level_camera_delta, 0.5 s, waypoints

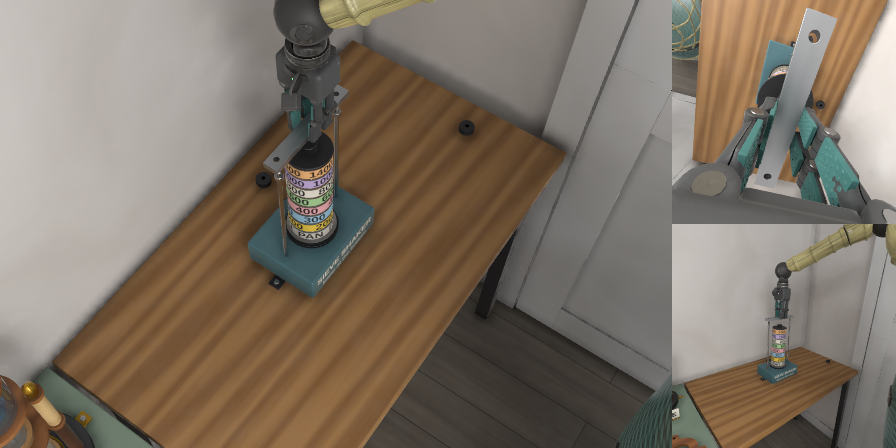R -37 1091 849, 0 100 0, -81 0 58, 26. Camera 1458, 0 86 52, 100 0 0

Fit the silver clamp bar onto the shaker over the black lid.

R500510500500499500485
